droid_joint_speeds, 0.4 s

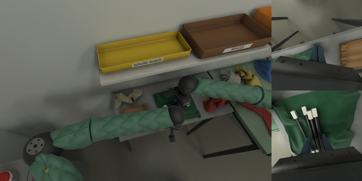R joints 79 39 -77 112 84 -99 -27, 705 -93 26, 0 0 -100, 99 15 0, 35. L joints 95 35 -97 126 86 -82 -118, 590 13 17, 8 -5 -100, 49 87 0, 2. Torso joints 454. Base. Camera 417 211 748, 52 -9 -85, -21 -98 -3

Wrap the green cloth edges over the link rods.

[0.04, -0.01, 0.03, 0.00, 0.05, -0.04, 0.01, 0.68, 0.00, 0.00, 0.00, 0.00, 0.00, 0.00, 0.00, 1.00, 0.000, 0.000, 0.000, 0.000]
